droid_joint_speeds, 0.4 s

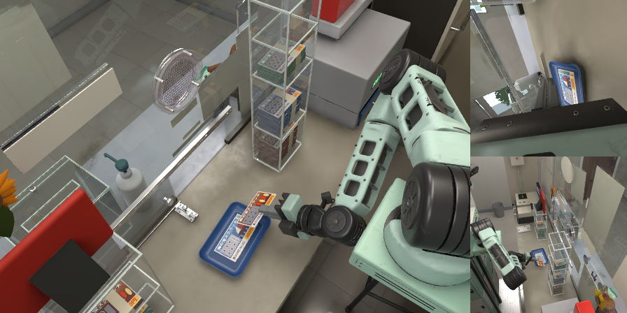R joints 66 100 23 142 -35 -82 24, 547 -148 82, 86 6 -51, -51 -3 -86, 0. Torso joints 972. Camera 292 243 957, 39 -45 -81, -80 -59 -6

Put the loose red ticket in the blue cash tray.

[-0.46, 0.28, 0.50, -0.09, 0.77, -0.15, -0.29, 1.00, 0.000]
